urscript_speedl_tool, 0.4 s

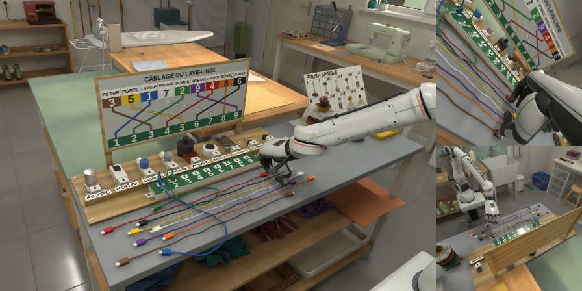R 236 655 907, 21 95 22, -53 -7 85, 12, tips 24 43 154, 25 91 156, 9 62 105, -14 57 94, -30 55 85. Base. Camera 727, 3 51 86, 100 -6 0

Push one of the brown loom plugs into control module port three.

speedl(in_tool([-0.094, -0.085, 0.112, -0.03, -0.29, 0.00]), a=5)
rq_move(233)
set_thumb([0.000, 0.000, 0.000])
set_index([0.000, 0.000, 0.000])
set_middle([0.000, 0.000, 0.000])
set_ring([0.000, 0.000, 0.000])
set_little([0.000, 0.000, 0.000])
set_base([0.000, 0.000, 0.000])
